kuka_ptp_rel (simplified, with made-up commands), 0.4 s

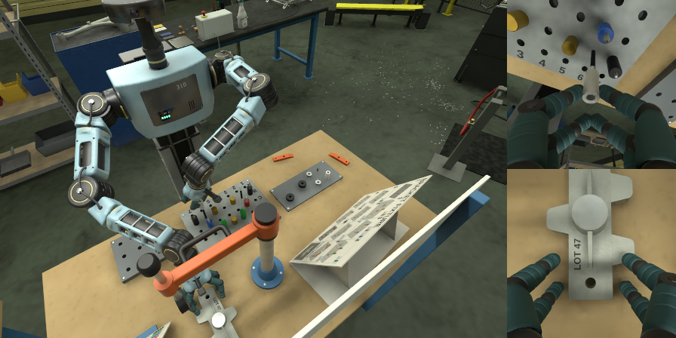R joints 61 30 -75 67 -129 61 -50, 647 -201 23, 42 0 -91, 0 -100 0, 67, tips 19 -42 131, 19 42 131, -19 42 131, -19 -42 131. L joints 98 1 -109 81 -59 71 6, 372 -87 135, -31 -12 -95, 42 -91 -3, 12, tips 19 13 130, 19 -15 131, -19 -6 128, -19 6 128. Torso joints 762. Base. Camera 939 -170 862, -58 33 -74, 54 84 -5

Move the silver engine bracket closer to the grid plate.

R: PTP_REL {A1 0.00, A2 0.02, A3 0.00, A4 0.07, A5 -0.03, A6 0.03, A7 0.04}
R: GRIP(67.9)
L: PTP_REL {A1 -1.78, A2 -0.42, A3 -1.23, A4 -0.77, A5 -1.12, A6 -1.42, A7 -0.60}
L: GRIP(0.0)
